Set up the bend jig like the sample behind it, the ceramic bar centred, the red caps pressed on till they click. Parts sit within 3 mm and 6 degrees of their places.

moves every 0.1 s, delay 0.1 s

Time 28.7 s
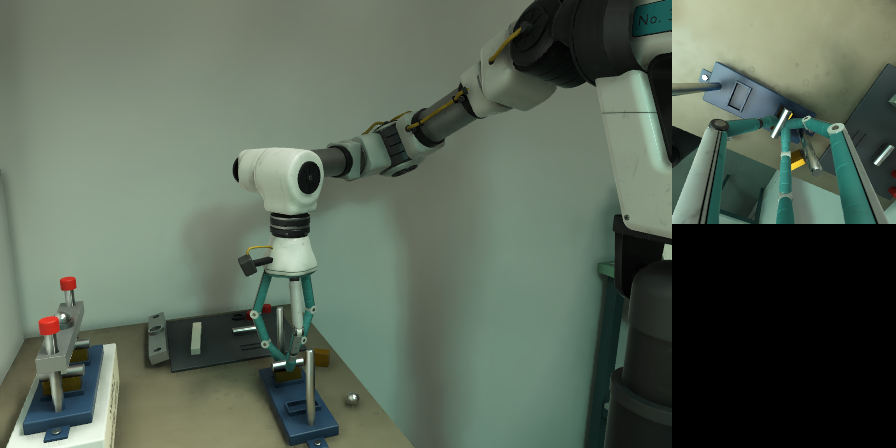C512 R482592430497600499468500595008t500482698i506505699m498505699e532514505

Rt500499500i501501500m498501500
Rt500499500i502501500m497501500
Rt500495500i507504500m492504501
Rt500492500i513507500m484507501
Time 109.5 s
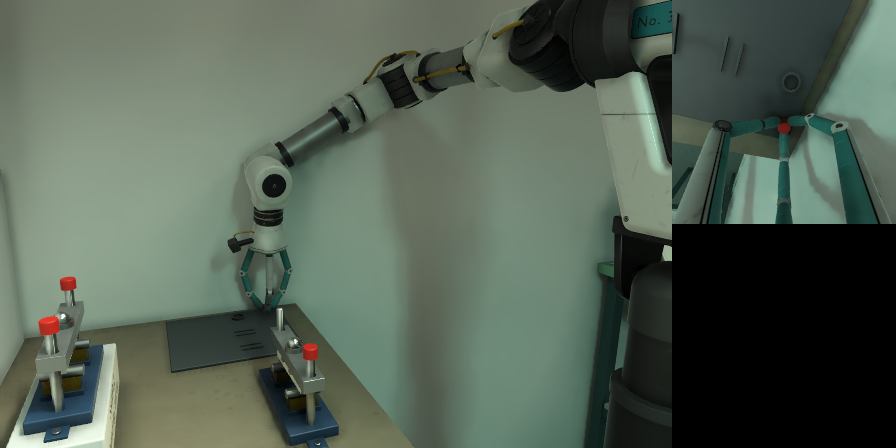C512 R463600506493598519479480596015t500487699i512506699m487508699e538479519

R502488496t500511496i484492493m517490493
R504478491500499502500t500520493i474486488m527485488
R507467478499499507500t500523491i470484486m530483486
R512463464498498512500m530482485
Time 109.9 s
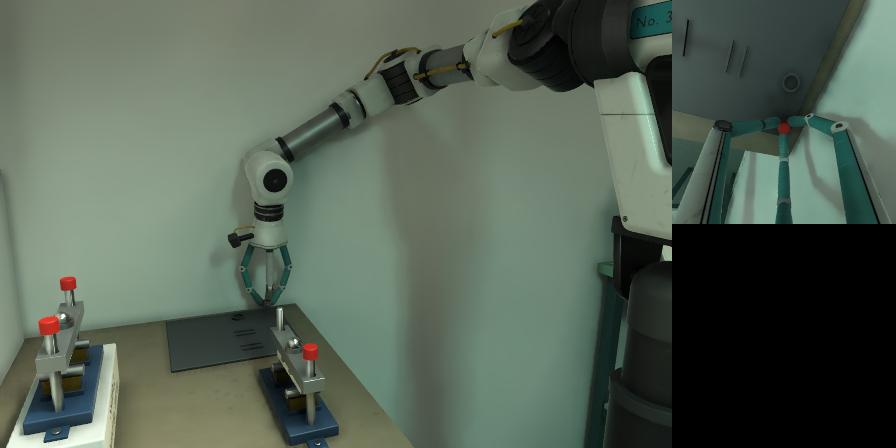C512 R463596505492598519478479595013t500488698i511506699m488508699e539477519

R516463452497497516500
R518466445496496516500t500520492e517469505
R517469441496496512500i471485486e513482504
R516471440496497507500
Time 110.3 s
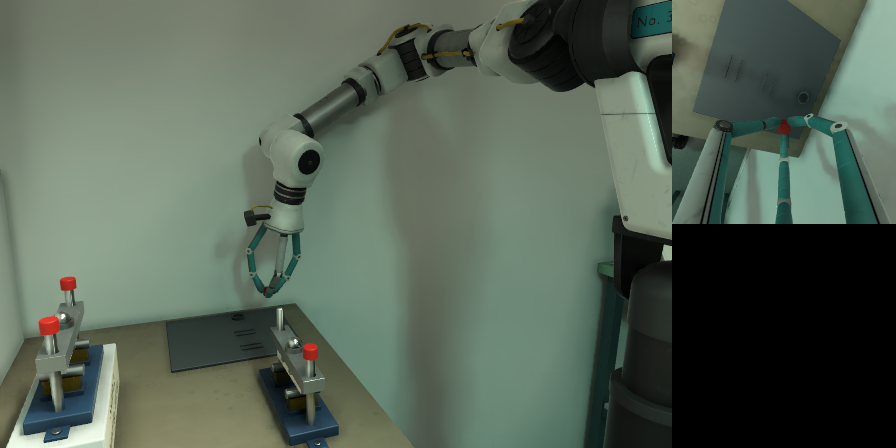C512 R466584489474595516479479595012t500489698i510506698m488508699e544464521

R515473440496497503500
R514473440496497500500
R514472440496497499500
R513472440496497496500
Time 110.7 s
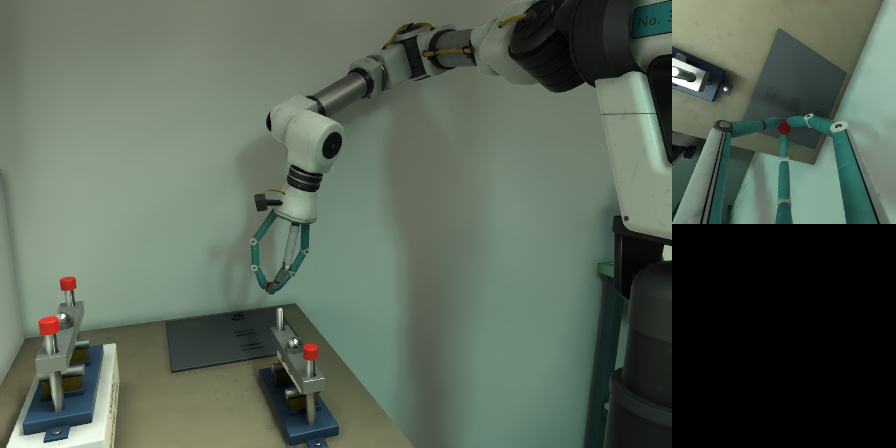C512 R472574466470595510476483595012t500489698i510506698m488507699e544465521

R511473440496498489500
R510475440496498481500i471486487m531482485
R509482441497498477500
R509490445497498479500
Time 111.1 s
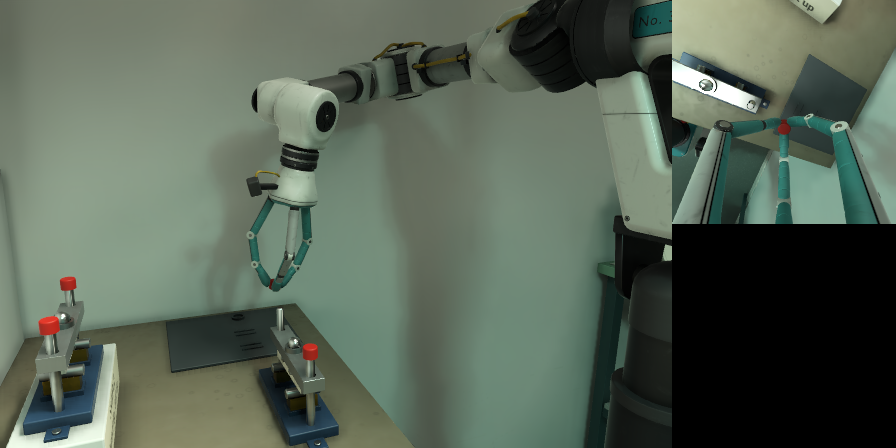C512 R475567449483598505472490595012t500489698i510506699m488508699e537475518

R507502460499499486500
R505511478
R503512492500500497500
hold
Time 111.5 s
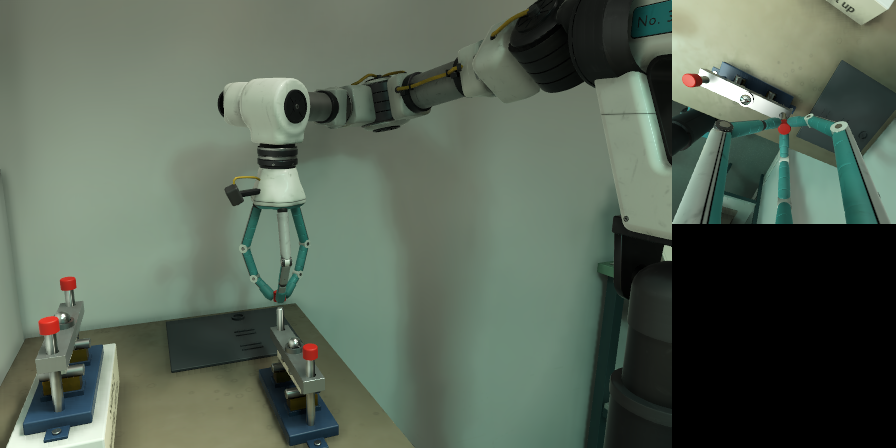C512 R478569436499600504470496595012t500489698i510506699m488508699e525492509

Ri470487486m530481485
hold
hold
R502500500501500500500
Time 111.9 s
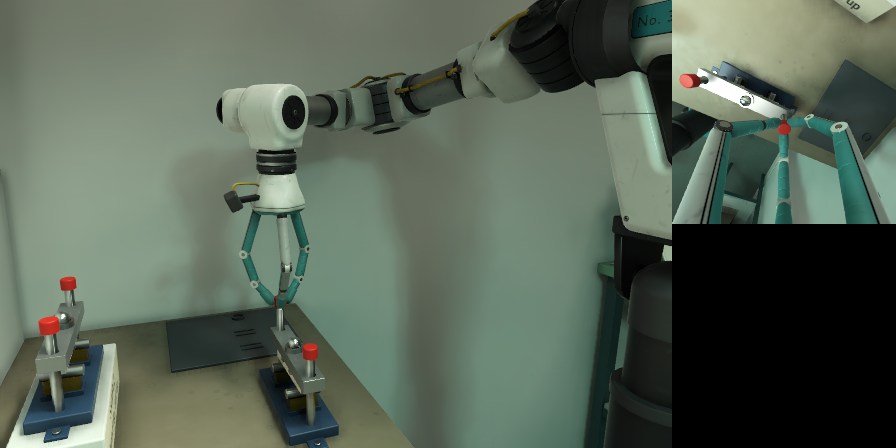C512 R478569436500600503470497595012t500489698i510507699m487507699e525492509

hold
R502501500i472486486m531483484
R502501500501500500500
R502504500
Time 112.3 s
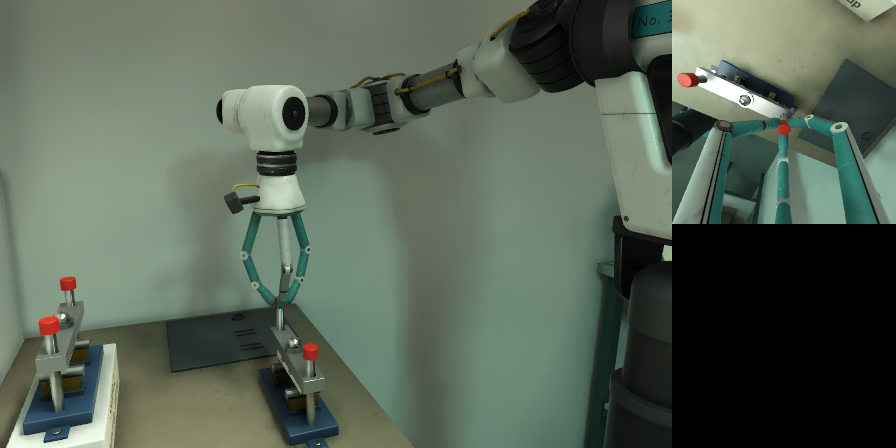C512 R479570436500600504470496595012t500489698i509507698m487507699e525493509

R501506499
R501506499
Rt499520492i473486487m533484484
Rt499520492i475485488
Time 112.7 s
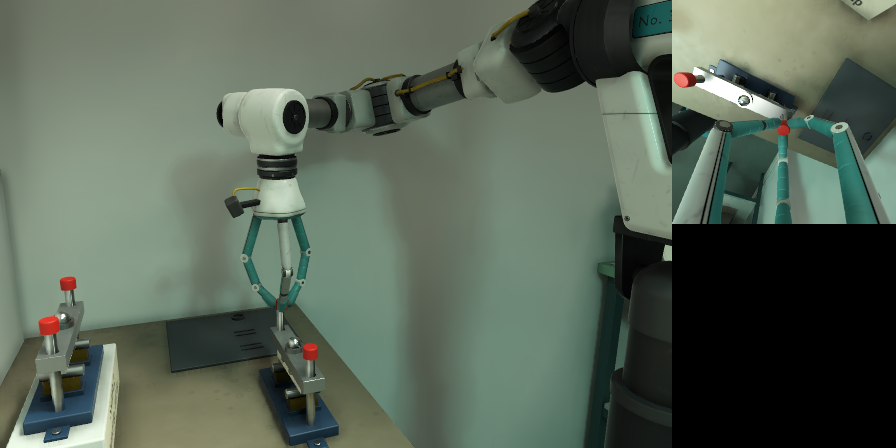C512 R479571436500600505470495595012t500489698i508507697m485506699e525493509

hold
hold
R501500500
R501497500t499519493i476485489m535486484
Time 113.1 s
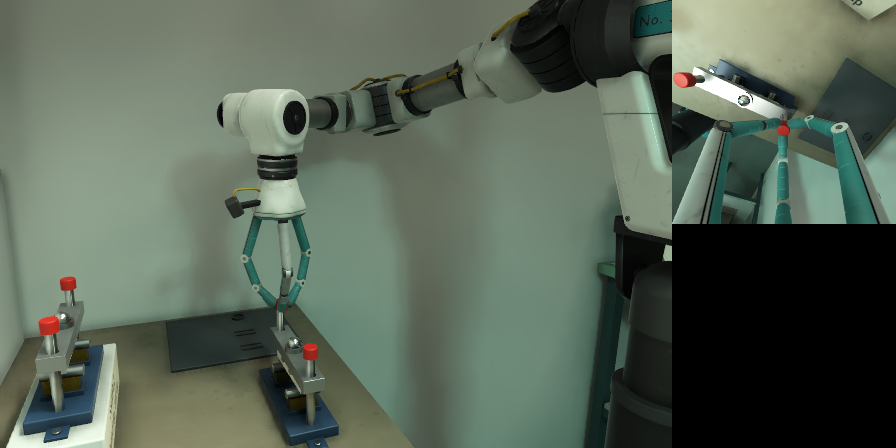C512 R479571436499600505470495595012t500489698i508507697m486506699e525493509

R501495500
R501493499
Rt499519492i473485487m534483483
Rt499519493i471487487m532480483
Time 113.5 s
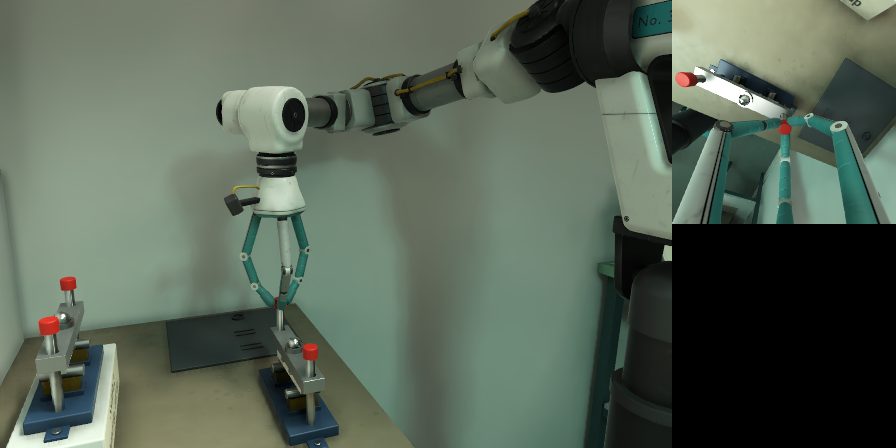C512 R479570436500600505470495595012t500489697i512504699m490510698e525493509

Rt499516494i473492489m526481486
Rt499511496i477496492m520482490
Rt499511496i477496492m520481489
Rt499512496m521482489
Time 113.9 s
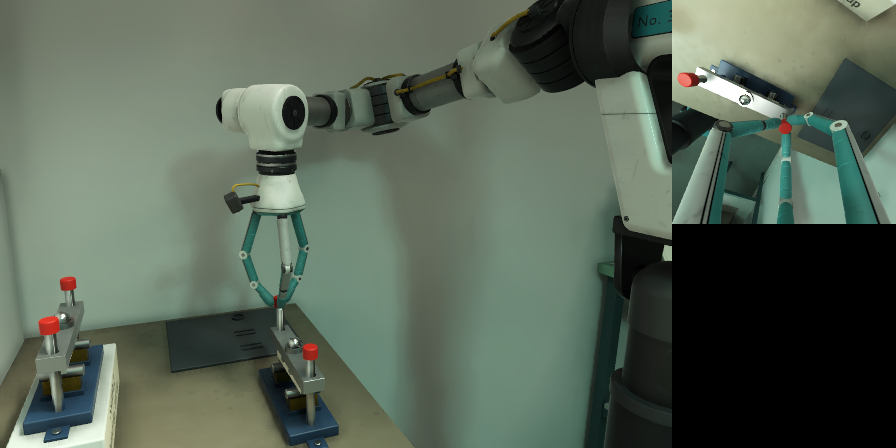C512 R479570436500600505470495595013t500488698i512505699m489509698e525493509

R502499499t499513496
R503500499502500499500
Rt499514495i477493491m525485488
R502501499
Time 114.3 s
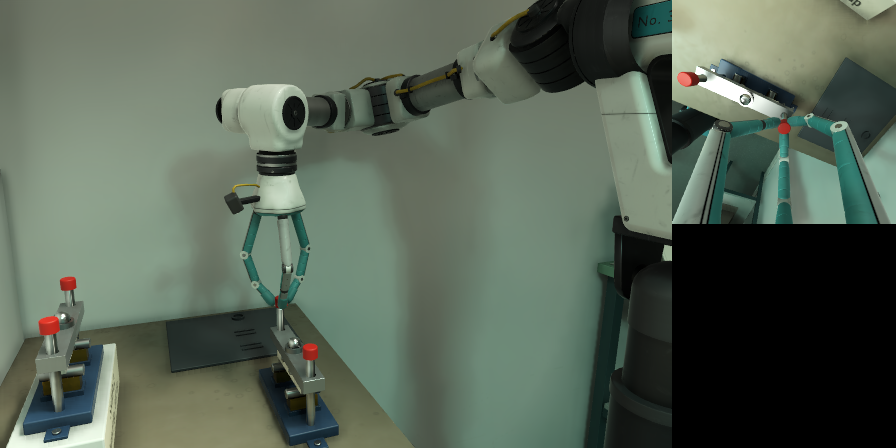C512 R479570436500600506470495595013t500488698i511506699m488507698e525493508

R501502500t499515495i476492490m526484488
R502506500t499516495i475492490
R502506499t499516494i474492489m526483487
R502505499t499517494m527483486
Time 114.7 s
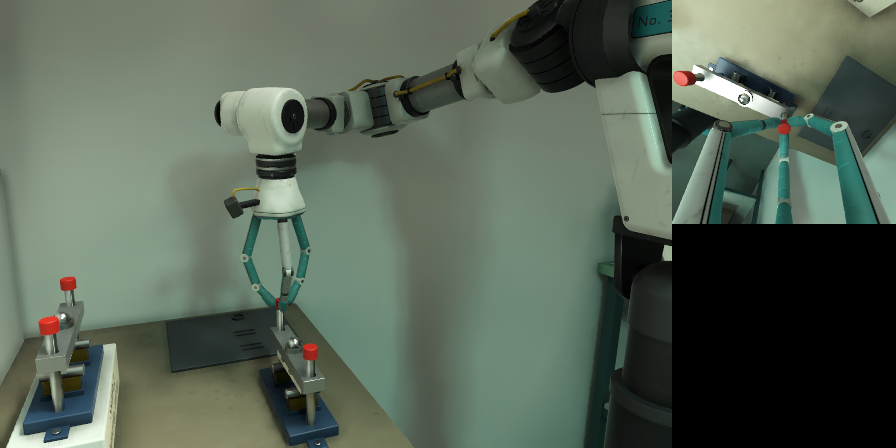C512 R479571437501600506470494595012t500488698i510506699m488507699e524494508

Rt499519493i472490488m530482485
Rt499520493i472489488m532481484
Rt499520492m532482484
Rt499519492
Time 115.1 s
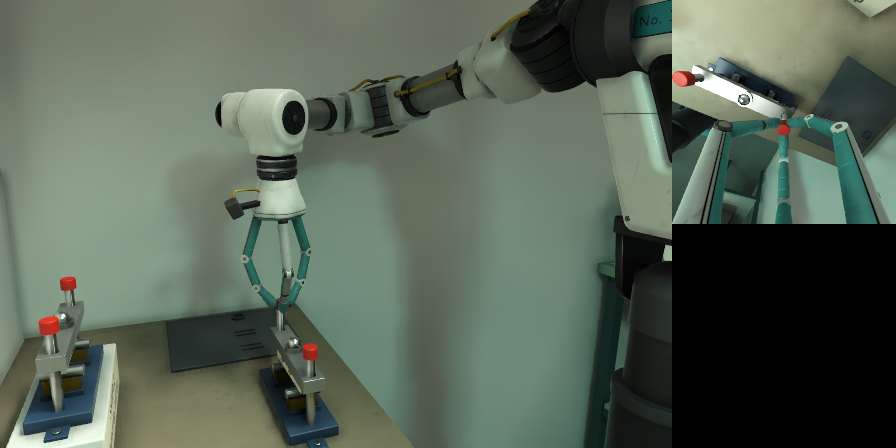C512 R479571436500600507470494595012t500489698i509506698m487507699e524494508

Rt499519492
R501500500
R501497500t499519493
R502495500
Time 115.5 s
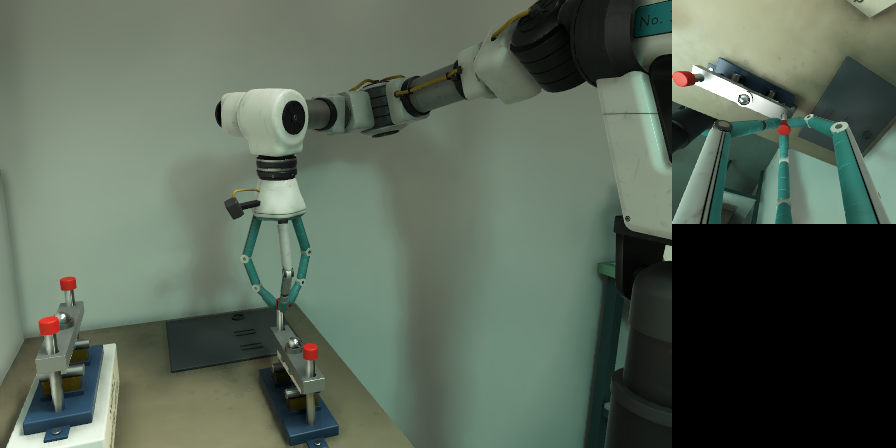C512 R479571437501600507470494595012t500489697i509506698m487507699e524494508

R502494499
R502494499
Rt499518494
Rt499518494
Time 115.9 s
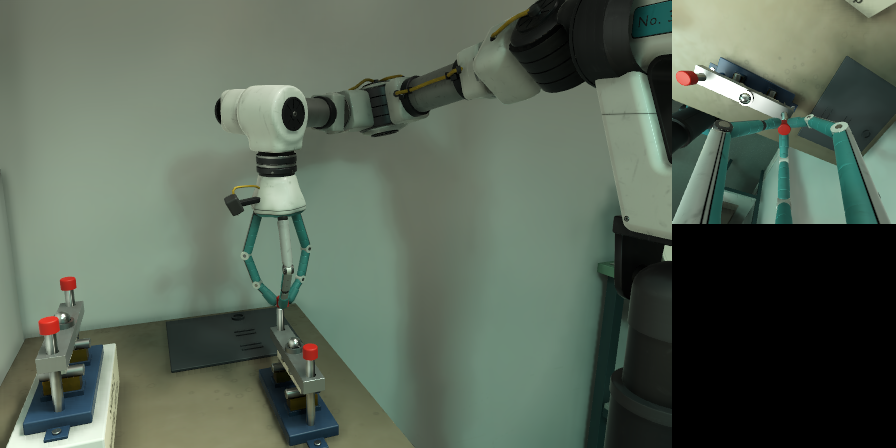C512 R479570437501600506470494595012t500489697i509507698m487507699e524494508

Rt499519493
Rt499519493i473488488
Rt499519493
R500499499501499499500t499519493m533483483
R498500498502499498500t499519493
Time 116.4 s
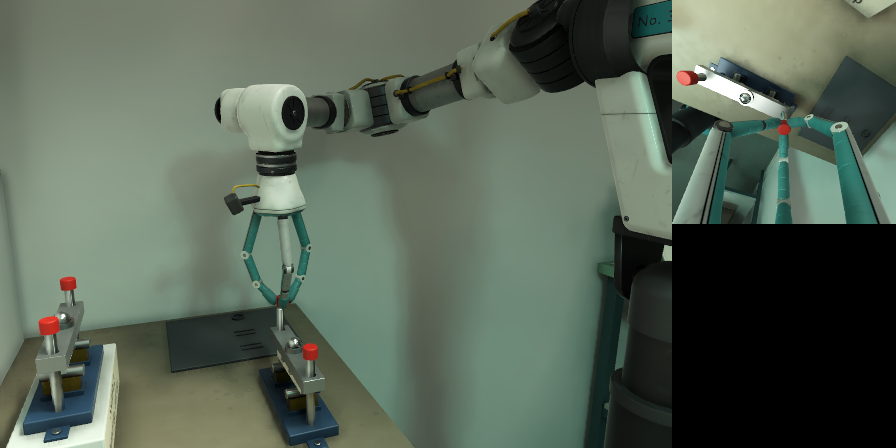C512 R479570437501600507470494595012t500489698i509506698m487507699e524494508

R497500498503500498500t499519493
R499501498t499518493
R500503499t499518493
R501506499t499518493i473489488m532482483
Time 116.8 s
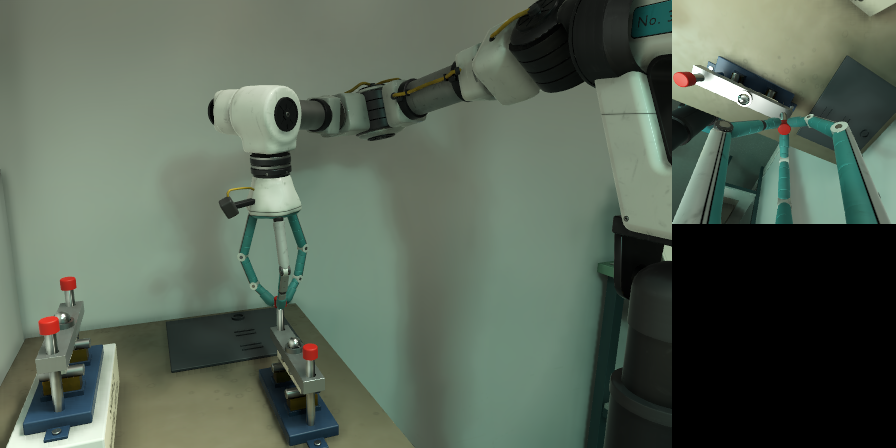C512 R478570437503600509469492595012t500489698i510506698m487508699e522496506

R501506499t499518493
R501504499t499518493
Rt499518493
Rt499518493
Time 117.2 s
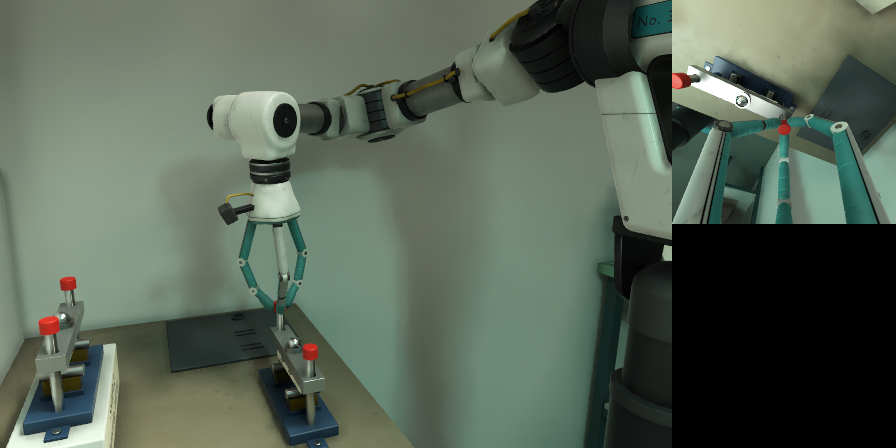C512 R478572436503600509469492595012t500489698i510506698m487508699e522497506

Rt499518493
Rt499518493
Rt498518493
R502501500t498518493
R502503499t498518493
R501505499t498518494i473489489
R501505499t498518494
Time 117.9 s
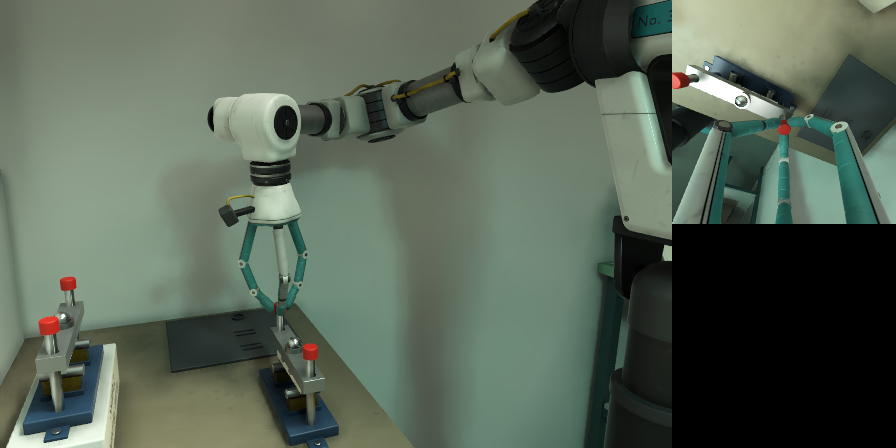C512 R478573437503600509469492595012t500489698i510506698m487508699e522497505

R501505499t498518494m533482483
R501507499t498517494
R501509499t498517493
R501510500t498517494
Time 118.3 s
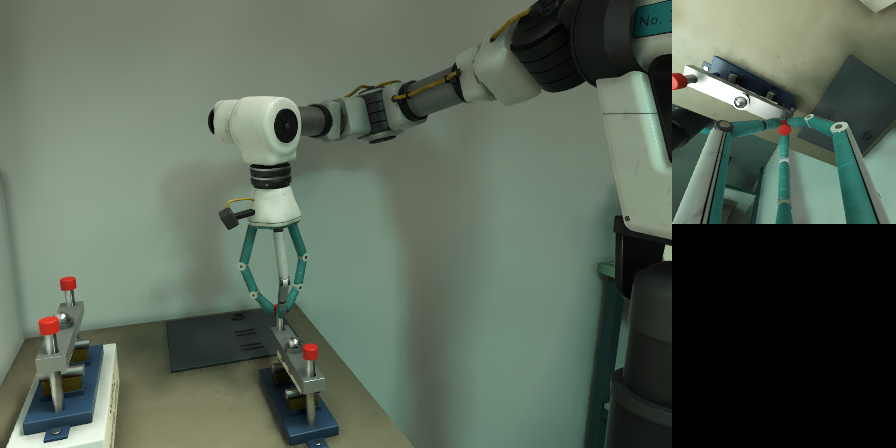C512 R478574436503600509469492595012t500489698i510507698m487508698e522497505

Rt498517494i474489489
R501509500t500519492i472482486m530481486
hold
hold
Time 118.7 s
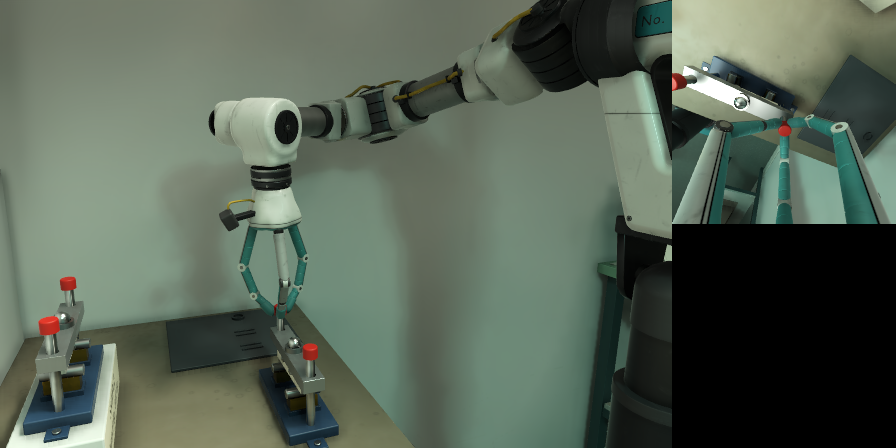C512 R478574436502600509469492595012t500490696i509506698m487508698e522497505

hold
R502505500
R502501500
R502498500
R502496500
R502496500
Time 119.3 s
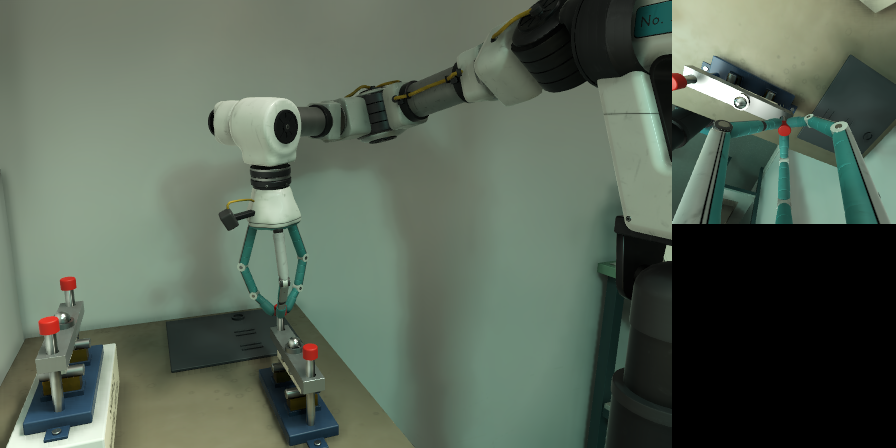C512 R478574436503600509469492595012t500490697i510506698m487508699e522497505

hold
Rt500517494i476487489m527485488
Rt500519493i473486487m529484487
Rt500521492i472485486m530483486
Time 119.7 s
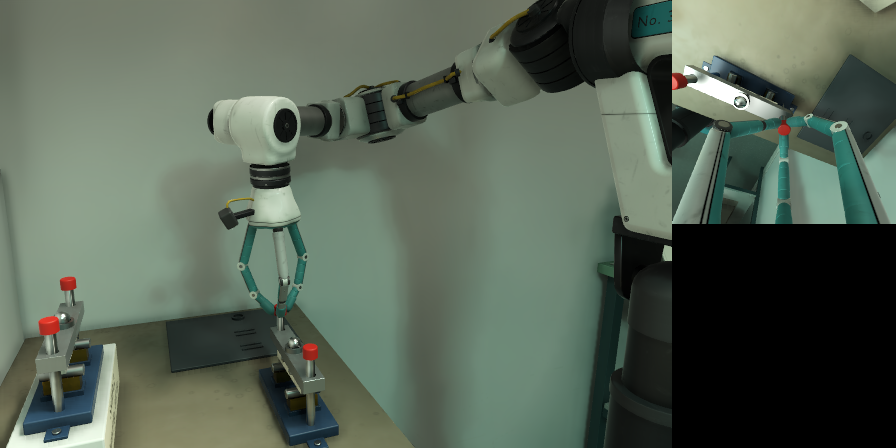C512 R478574437503600509469492595012t500489697i510505698m487508699e522497506

hold
R502498499
R502500499
R502502499
R501504499
R501506499t500518493i475486488m527484487
R502508499t500520492i472484486m530482485
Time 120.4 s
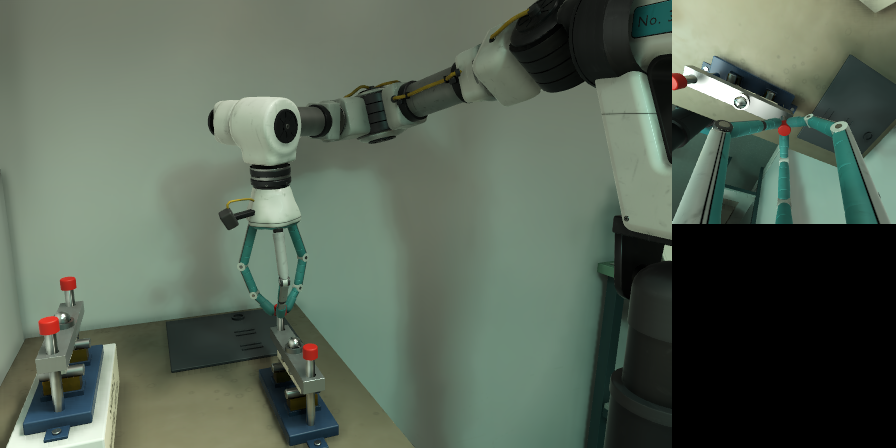C512 R478574436503600509469492595012t500490697i510506698m487508699e522497505

R502510500
R502512500
R502512500t500519493
hold
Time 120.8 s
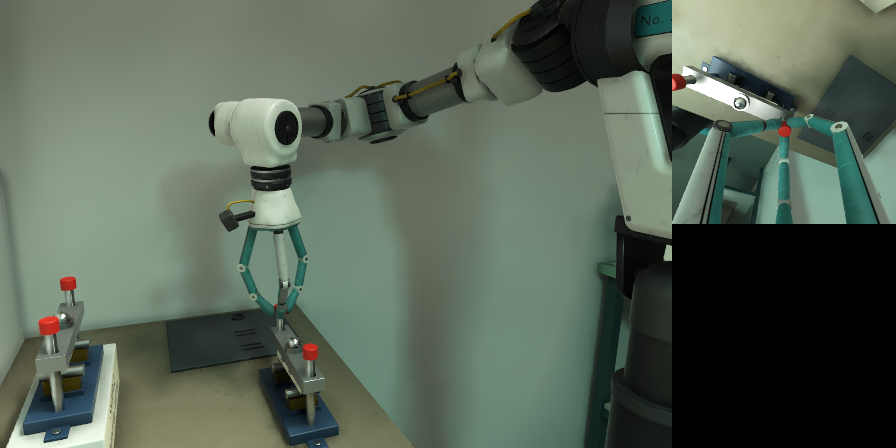C512 R478575436502600509469492595011t500491696i509506698m486509698e522497505

R502511500
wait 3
R502507500
R502504500
R502502500
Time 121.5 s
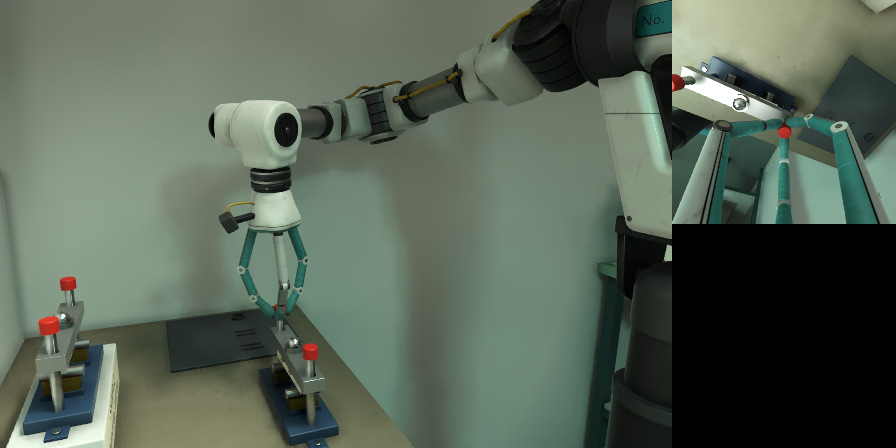C512 R478575436502600509469492595011t500491696i509505697m486509698e522498505

R502500500
R502498500
R502496500
R503496500
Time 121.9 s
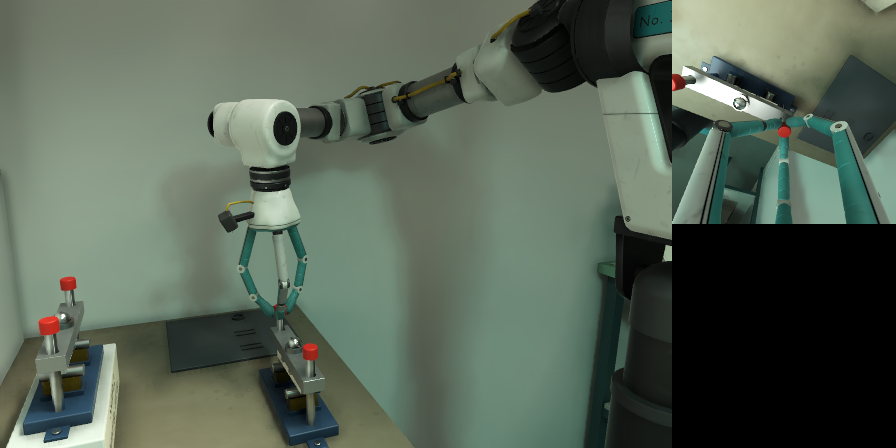C512 R478575436503600509469492595011t500490696i509505698m486508699e522497505

hold
hold
R502496499
R502495499
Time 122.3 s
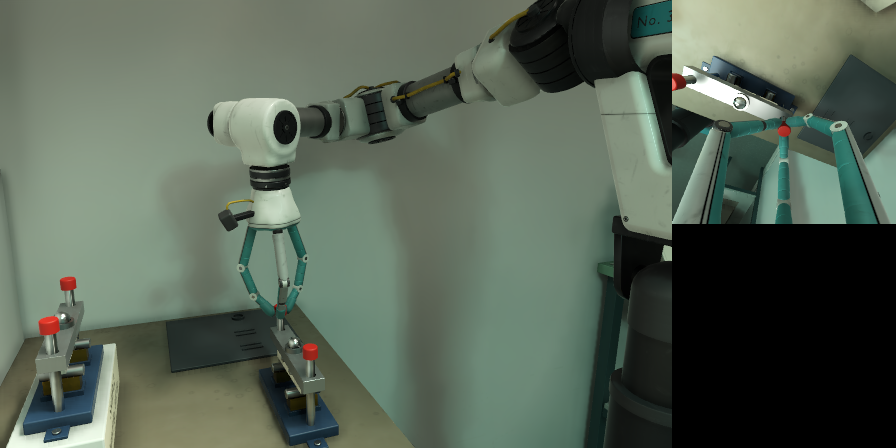C512 R478574436503600509469492595012t500490697i510504698m486508699e522497506

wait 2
R502497499
R502498499t500516494i478489490m523487490
Rt500505498i493496497m508495497
Rt500499500i501500500m499500500
R502498500t500499500i501500500m499500500
Rt500498500i501501500m499501500
Rt500498500i501501500m498501500
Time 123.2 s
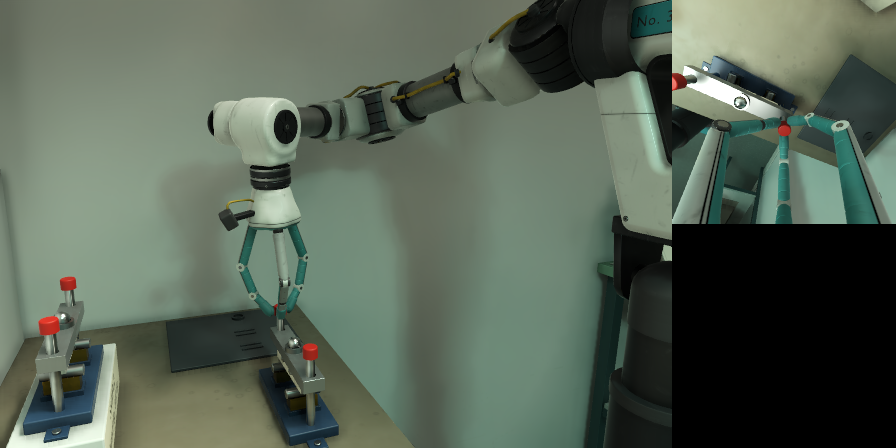C512 R478574437503600509469492595017t500487697i513506698m484509699e522497505

Rt500498500
Rm499500500
Rm501500500
hold
Rt500501500
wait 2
R501488499t500494501i506504500m496502500
R503477499500499501500t500486501i512508500m490505500
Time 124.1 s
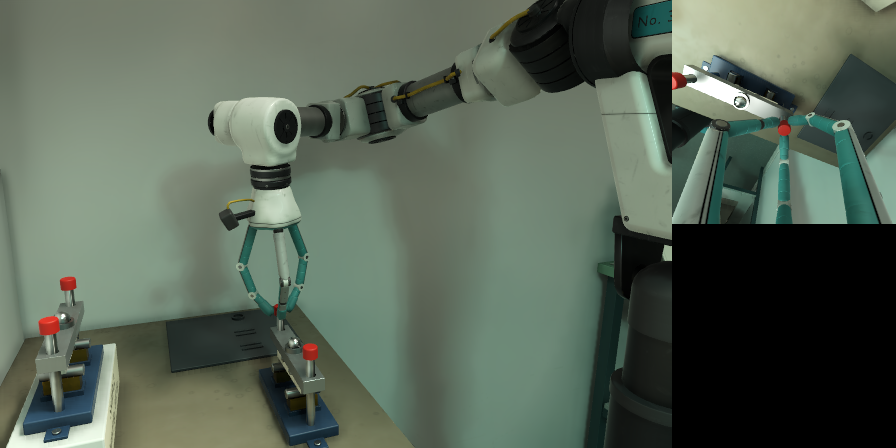C512 R478574437503600509469492595019t500486697i513506698m484510699e522497506

R510463499498499504500t500483502i515509501m488507500
R520456499496500507500t500488501i510507501m491505500
R531456499495500509500t500494501i505504501
R538462499495500509500
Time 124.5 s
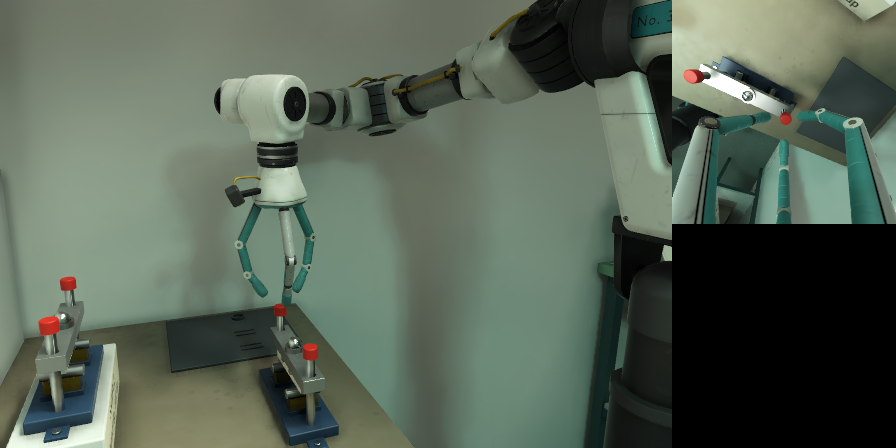C512 R480564436499600507469493595050t500469699i527515699m472516699e524492509

R537472498495499508500
R531480498496500506500t500499500i501500500
R520489498
hold
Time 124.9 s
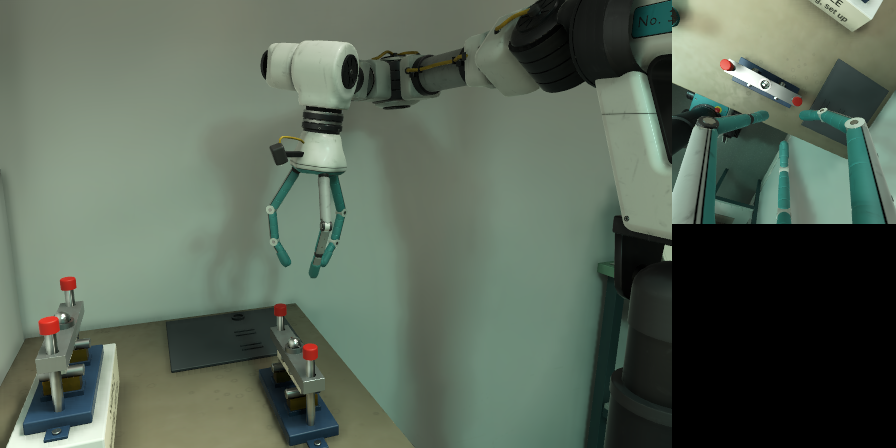C512 R491554436488599502469495595054t500467700i529517700m471517699e533479516

hold
hold
hold
hold
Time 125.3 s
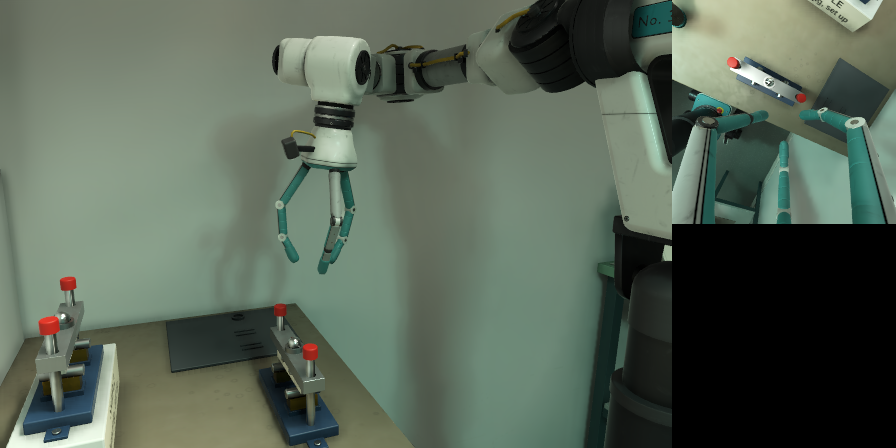C512 R493553436488599501470495595055t500466700i529517700m471517699e535477517

hold
hold
hold
hold
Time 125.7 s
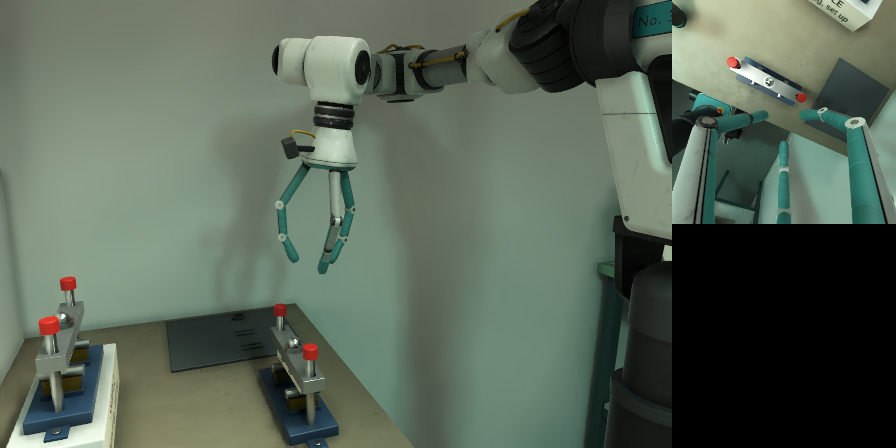C512 R493553436488599501470495595055t500466700i529517700m471517699e535477517

hold
hold
hold
hold
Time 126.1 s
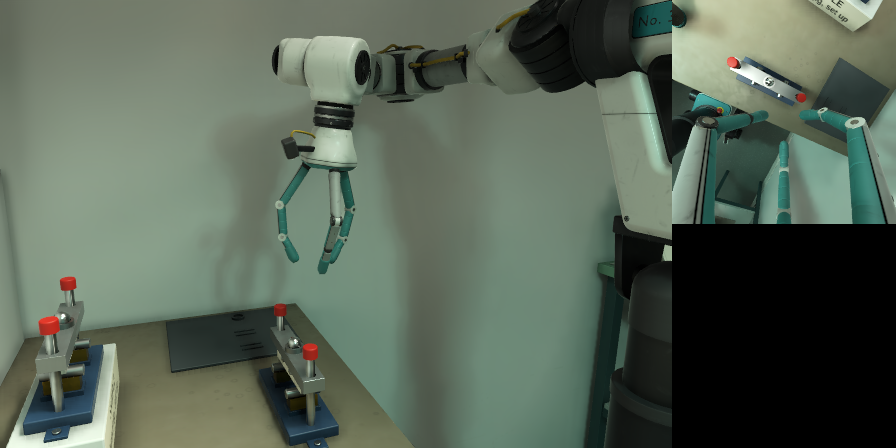C512 R493553436488599501470495595055t500466699i529517700m471517699e535477517

done
